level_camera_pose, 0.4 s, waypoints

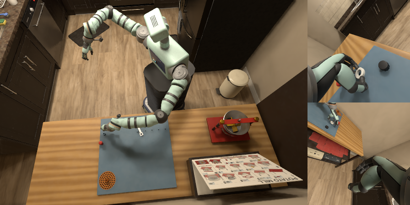R -477 921 808, -11 99 10, -50 4 -86, 40, tips 13 13 104, 17 66 105, 3 65 105. L -346 1163 330, 0 100 0, 100 0 -2, 13, tips 15 -20 91, 15 -56 92, 5 -37 58. Base. Camera 1207, -1 90 43, 100 1 0
R381730452489599510450504414040t500500500i500500500m500500500 L413791332500600500600500498013t500500500i500500500m500500500 B500500500

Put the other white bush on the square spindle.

Rt500499500 L418768328500600500600500505000t500497499i501505499m500500497
